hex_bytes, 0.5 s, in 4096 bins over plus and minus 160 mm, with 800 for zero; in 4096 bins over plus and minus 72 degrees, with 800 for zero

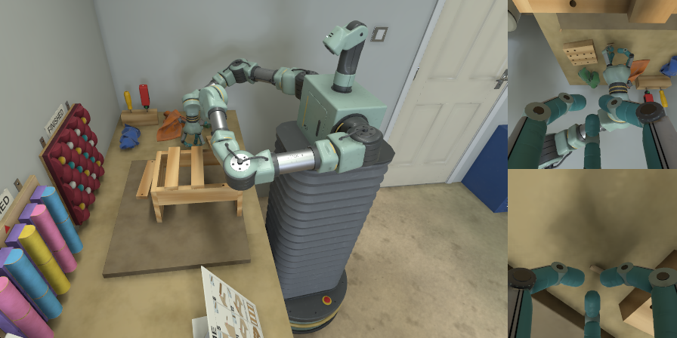R -250 864 1239, 0 100 0, 91 0 41, 20, tips 0 -18 133, 16 9 133, -16 9 132. L -132 595 1043, -11 72 69, -79 35 -50, 18, tips 0 17 146, 15 -8 146, -15 -8 146. Base. Camera 900, 4 63 78, 100 -6 0

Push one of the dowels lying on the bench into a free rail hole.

8027FD86F7FE8057EADBD800800800800800800800800800800800800800800800DEF800800800800800800800800800800800800
